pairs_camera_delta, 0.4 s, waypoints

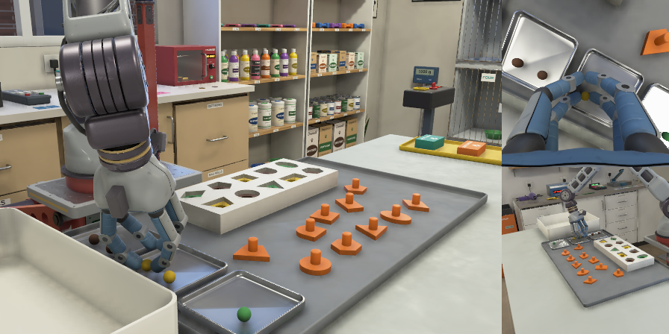R -131 111 656, 7 81 58, 97 7 -21, 0, tips 18 -8 146, 18 7 145, -18 13 146, -18 -14 146. Base. Camera 318, 1 -96 -27

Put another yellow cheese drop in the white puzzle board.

position x=+14 y=-46 z=+22 thumb thumb_x=+0 thumb_y=+1 thumb_z=+0 index index_x=+0 index_y=-1 index_z=+0 middle middle_x=+0 middle_y=-5 middle_z=-2 ring ring_x=+0 ring_y=+5 ring_z=-2 | base forward=+0 left=+0 turn_left=+0.0
